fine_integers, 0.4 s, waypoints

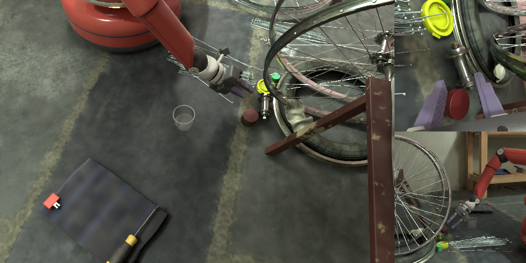R 341 578 90, -13 79 -60, 4 61 79, 38. Camera 952 533 911, -45 -9 -89, -24 97 3
34147,57805,8984,342,-26991,-13315,3756

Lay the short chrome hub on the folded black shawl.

34269,65766,3242,875,-28402,-13848,3756
